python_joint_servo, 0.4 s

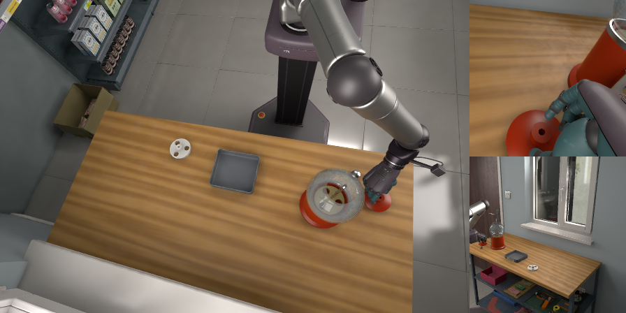R joints -22 84 41 86 63 -68 -10, 488 352 40, 22 26 -94, 76 -65 0, 27, tips 15 18 125, 15 75 126, 7 44 74, -10 41 64, -21 39 58. Torso joints 839. Base. Camera 735 28 939, -31 -20 -93, -23 96 -14
arm.servo_j([-0.377, 1.465, 0.716, 1.506, 1.107, -1.194, -0.173])
arm.gripper.move(0.027)
arm.move_thumb(0.015, 0.018, 0.125)
arm.move_index(0.015, 0.075, 0.126)
arm.move_middle(0.007, 0.044, 0.074)
arm.move_ring(-0.010, 0.041, 0.064)
arm.move_little(-0.021, 0.039, 0.058)
torso.move(0.839)
base.move(0.000, 0.000, 0.000)

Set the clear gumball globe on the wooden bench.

arm.servo_j([-0.316, 1.271, 0.803, 1.626, 1.254, -1.262, -0.235])
arm.gripper.move(0.063)
arm.move_thumb(0.015, -0.006, 0.124)
arm.move_index(0.015, 0.100, 0.126)
arm.move_ring(-0.010, 0.041, 0.065)
arm.move_little(-0.021, 0.039, 0.059)
